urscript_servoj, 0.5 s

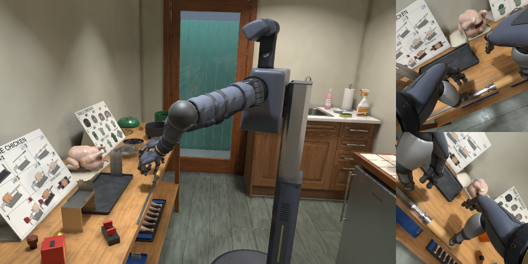R joints 51 -2 -80 77 9 -65 49, 545 160 83, 23 -6 -97, 83 54 16, 93, tips 15 -8 124, 21 100 126, 4 101 126, -12 102 122, -28 101 104. L joints 75 66 -114 117 19 -51 111, 484 280 76, 8 -21 -97, -94 -34 0, 24, tips 13 -27 123, 26 -66 127, 5 -66 126, -10 -41 63, -22 -39 59. Torso joints 817. Base. Camera -153 1312 613, 35 -90 -27, -93 -38 4
servoj([0.8985, -0.0357, -1.3951, 1.3507, 0.1641, -1.1330, 0.8520]) # right
rq_move(8) # right
set_thumb([0.015, -0.008, 0.124]) # right
set_index([0.021, 0.100, 0.126]) # right
set_middle([0.004, 0.101, 0.126]) # right
set_ring([-0.012, 0.102, 0.122]) # right
set_little([-0.028, 0.101, 0.104]) # right
servoj([1.3119, 1.1531, -1.9848, 2.0484, 0.3255, -0.8840, 1.9331]) # left
rq_move(191) # left
set_thumb([0.013, -0.027, 0.123]) # left
set_index([0.026, -0.066, 0.127]) # left
set_middle([0.005, -0.066, 0.126]) # left
set_ring([-0.010, -0.041, 0.063]) # left
set_little([-0.022, -0.039, 0.059]) # left
set_torso([0.817])
set_base([0.000, 0.000, 0.0000])

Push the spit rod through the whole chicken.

servoj([0.9865, -0.0489, -1.4610, 1.3489, 0.2406, -1.1440, 0.9072]) # right
rq_move(9) # right
set_thumb([0.015, -0.007, 0.125]) # right
set_index([0.021, 0.101, 0.126]) # right
servoj([1.2862, 1.0736, -2.0096, 2.0193, 0.3222, -0.9882, 1.9262]) # left
rq_move(186) # left
set_thumb([0.014, -0.026, 0.124]) # left
set_index([0.025, -0.068, 0.125]) # left
set_middle([0.006, -0.067, 0.125]) # left
set_ring([-0.010, -0.041, 0.065]) # left
set_little([-0.021, -0.039, 0.059]) # left
